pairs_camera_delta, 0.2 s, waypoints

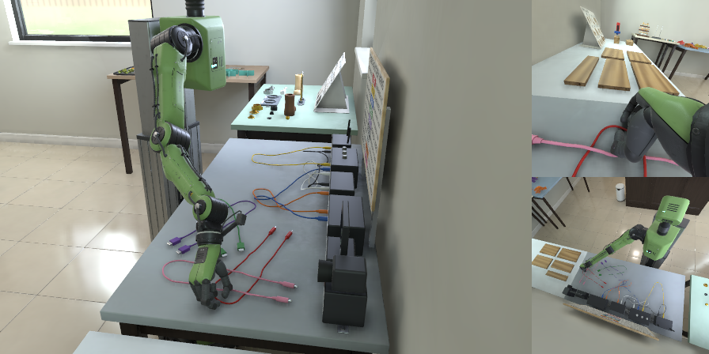R -102 294 971, 36 91 19, -45 35 -82, 8, tips 17 30 106, 18 63 108, 7 44 74, -10 40 66. Base. Camera 663, 0 -91 -41

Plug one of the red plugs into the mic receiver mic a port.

position x=+0 y=+5 z=+2 rotation rx=+0.0 ry=+0.0 rz=-0.1 grip=+1 thumb thumb_x=+0 thumb_y=+0 thumb_z=+0 index index_x=+0 index_y=+0 index_z=+0 middle middle_x=+0 middle_y=+0 middle_z=+0 ring ring_x=+0 ring_y=+0 ring_z=+0 | base forward=+0 left=+0 turn_left=+0.0
